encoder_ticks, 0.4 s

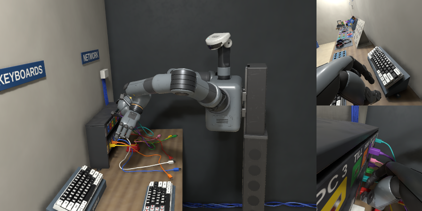R joints 110 1 -119 46 -88 87 -28, 636 50 113, 44 -5 -90, 13 -99 12, 0, tips 23 38 123, 25 65 126, 6 44 75, -13 40 67. L joints 126 96 -125 120 -112 93 -27, 486 386 222, 45 10 -89, 22 -97 0, 9, tips 25 -28 124, 25 -64 125, 6 -43 75, -13 -40 67. Torso joints 605. Base. Camera -73 1486 674, 30 -92 -25, -95 -30 -5
3298,2061,698,2570,1044,3042,1725,0,23,38,123,25,65,126,6,44,75,-13,40,67,3484,3142,625,3412,770,3109,1738,9,25,-28,124,25,-64,125,6,-43,75,-13,-40,67,605,0,0,2048

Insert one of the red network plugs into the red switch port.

3294,2056,697,2557,1042,3040,1718,19,26,19,125,25,64,123,6,44,75,-13,41,67,3483,3141,625,3409,770,3107,1737,10,25,-27,124,25,-64,125,6,-43,75,-13,-40,67,605,0,0,2048
